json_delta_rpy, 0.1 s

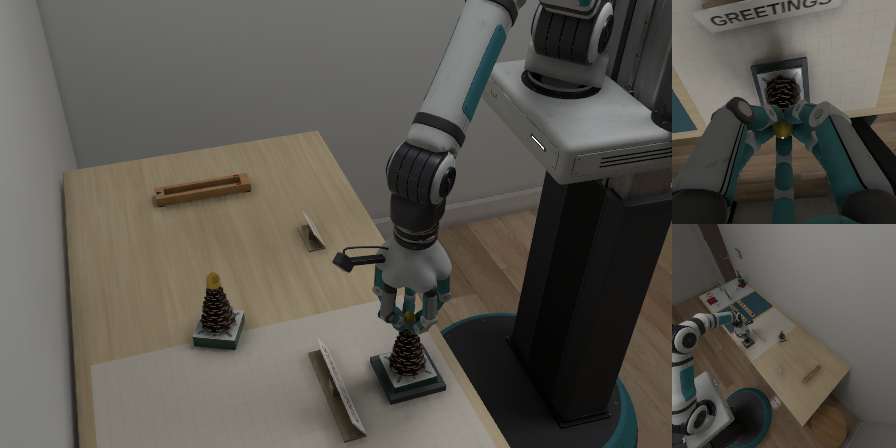R 484 383 127, 0 0 -100, -86 -51 0, 16, tips 0 -16 146, 14 -5 147, 9 12 146, -10 14 146, -16 -6 145. Base. Camera 785 1111 891, -20 -77 -60, -97 25 0

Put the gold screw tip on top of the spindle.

{"arm": {"position": {"x": -0.2, "y": 0.4, "z": 0.0}, "grip": 0.01}}
